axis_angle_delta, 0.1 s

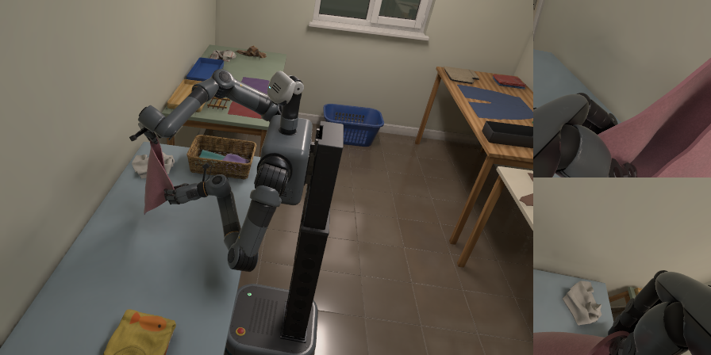R 574 3 1204, -18 -36 -92, 71 -69 13, 0, tips 15 37 124, 24 50 125, 6 50 126, -13 48 121. L 498 50 1001, 79 -45 -42, -50 -87 1, 9, tips 17 -34 123, 25 -60 125, 6 -59 124, -13 -55 121. Base. Camera -18 1423 2098, 7 -82 -57, -98 -15 9

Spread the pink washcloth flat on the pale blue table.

right position: 0.0 0.0 0.0; thumb: 0.6 3.1 -1.4; index: -0.2 -1.9 -0.9; middle: 0.0 -1.1 -0.6; ring: -0.1 0.1 0.0
left position: -0.2 0.1 -0.1; gripper: 1.4; thumb: 0.0 0.3 0.0; index: 0.0 -0.2 0.0; middle: 0.0 -0.3 0.0; ring: -0.1 -0.8 0.0
base: 0.0 0.0 0.0
